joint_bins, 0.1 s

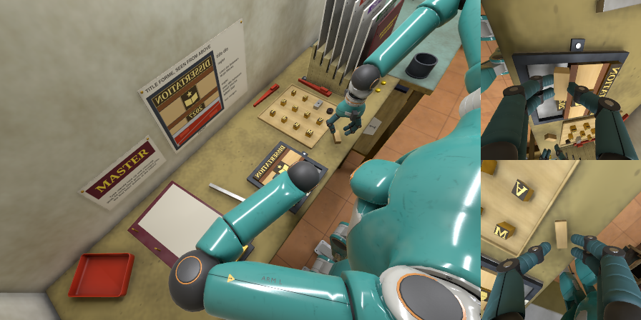R joints 108 83 -116 137 82 -58 -146, 313 -263 58, 0 1 -100, -78 -62 -1, 30, tips 0 -24 145, 12 23 146, -12 23 146. L joints 81 52 -78 136 -120 76 102, 334 60 57, 22 -20 -95, 98 -1 22, 15, tips 0 17 144, 12 -16 146, -12 -16 146. Torso joints 470. Base. Camera 214 351 740, 39 -35 -85, -76 -64 -8

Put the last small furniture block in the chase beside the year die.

126 126 127 127 126 128 128 66 128 128 128 128 128 128 128 128 128 127 126 126 129 122 130 131 1 128 128 128 128 128 128 128 128 128 128 128 128 128
